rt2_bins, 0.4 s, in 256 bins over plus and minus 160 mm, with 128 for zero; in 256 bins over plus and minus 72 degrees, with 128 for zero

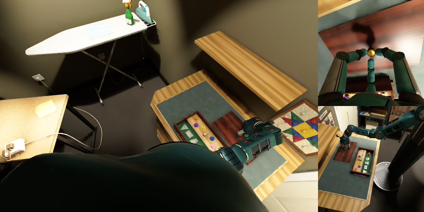R 552 -307 64, 12 -1 -99, -98 -19 -12, 24, tips 0 -20 152, 18 10 152, -17 10 152. Base. Camera 91 29 821, 47 22 -86, 43 -90 0

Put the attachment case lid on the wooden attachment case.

0 128 130 126 128 128 128 198 128 124 128 131 129 128 125 130 128 128 128 128
